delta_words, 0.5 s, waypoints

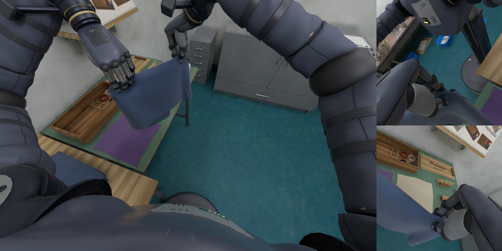R -36 245 443, -1 100 1, -69 -1 72, 3, tips 12 34 124, 22 51 126, 2 52 127, -13 47 122, -28 49 109. L -193 245 292, 0 100 -1, -69 1 72, 2, tips 16 -31 124, 21 -48 125, 4 -48 126, -13 -48 122, -28 -49 110. Base. Head 12 56. Camera 599, 0 83 56, 100 0 0

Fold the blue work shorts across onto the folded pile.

R left 1 up 1 tipaway 0 close 3t507541480i496476488m503483491r500500500l500501500 L left 1 up 1 near 1 close 2t504462482i498521489m501512493r500502500l500500500 B500500626
